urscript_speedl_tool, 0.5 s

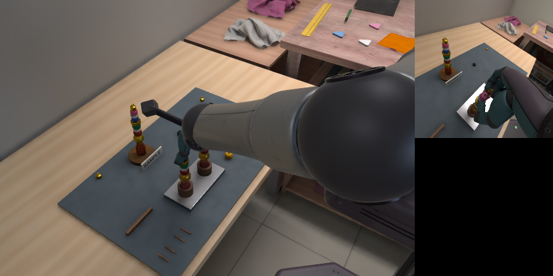R -60 589 582, -33 94 8, 24 1 97, 16, tips 17 25 106, 17 68 108, 7 44 68, -10 42 60, -22 40 54. Base. Camera 1512, 0 68 73, 100 1 0

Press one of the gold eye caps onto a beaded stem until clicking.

speedl(in_tool([0.014, 0.000, -0.016, 0.09, -0.03, -0.29]), a=5)
rq_move(214)
set_thumb([0.000, 0.000, 0.000])
set_index([0.000, 0.000, 0.000])
set_middle([0.000, -0.002, 0.010])
set_ring([0.000, 0.001, 0.001])
set_little([0.001, -0.002, 0.005])
set_base([0.000, 0.000, 0.000])
